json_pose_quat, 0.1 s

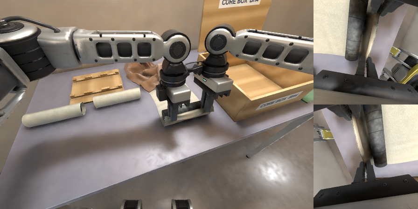R 400 -166 62, -20 -6 -98, 93 29 -21, 7. L 365 -51 62, -20 -6 -98, -94 -29 21, 7. Base. Head 0 49. Camera 118 0 397, 66 0 -75, 0 -100 0
{"right": {"position": [0.400, -0.166, 0.062], "rotation": [0.062, -0.589, -0.802, 0.085], "gripper": 0.007}, "left": {"position": [0.365, -0.051, 0.062], "rotation": [0.083, 0.800, -0.590, -0.061], "gripper": 0.007}, "base": [0.000, 0.000, 0.000], "head": [-0.002, 0.850]}

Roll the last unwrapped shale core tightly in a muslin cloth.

{"right": {"position": [0.415, -0.162, 0.067], "rotation": [0.082, -0.586, -0.798, 0.115], "gripper": 0.006}, "left": {"position": [0.379, -0.047, 0.066], "rotation": [0.116, 0.797, -0.588, -0.082], "gripper": 0.006}}
